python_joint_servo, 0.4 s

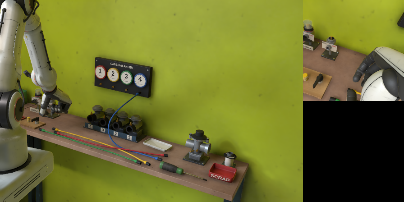R joints -15 24 123 27 -9 13, 632 181 90, 6 33 -94, 97 -26 -3, 10, tips 24 44 155, 25 90 157, 9 61 105, -14 57 94, -31 55 85. Torso joints 576. Base. Camera -766 -673 724, 92 23 -32, 27 -96 7
arm.servo_j([-0.257, 0.414, 2.150, 0.468, -0.150, 0.231])
arm.gripper.move(0.010)
arm.move_thumb(0.024, 0.044, 0.155)
arm.move_index(0.025, 0.090, 0.157)
arm.move_middle(0.009, 0.061, 0.105)
arm.move_ring(-0.014, 0.057, 0.094)
arm.move_little(-0.031, 0.055, 0.085)
torso.move(0.576)
base.move(0.000, 0.000, 0.000)

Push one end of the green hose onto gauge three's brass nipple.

arm.servo_j([-0.339, 0.568, 2.128, 0.667, -0.320, 0.082])
arm.move_index(0.025, 0.090, 0.156)
arm.move_ring(-0.014, 0.057, 0.093)
arm.move_little(-0.029, 0.055, 0.085)
